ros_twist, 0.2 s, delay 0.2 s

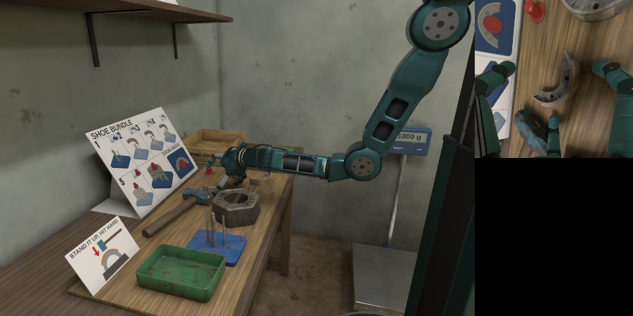R 582 -262 50, 50 -43 -75, -57 49 -66, 120, tips 0 -68 153, 59 34 153, -59 34 153. Base. Camera 483 731 501, 3 -94 -35, -100 -3 -2

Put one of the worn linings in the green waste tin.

twist: {linear: {x: 0.006, y: -0.007, z: 0.004}, angular: {x: 0.00, y: 0.00, z: 0.00}}
gripper: {position: 0.125}
thumb: {thumb_x: 0.000, thumb_y: 0.000, thumb_z: 0.000}
index: {index_x: 0.000, index_y: 0.000, index_z: 0.000}
middle: {middle_x: 0.000, middle_y: 0.000, middle_z: 0.000}
cmd_vel: {linear: {x: 0.000, y: 0.000}, angular: {z: 0.00}}
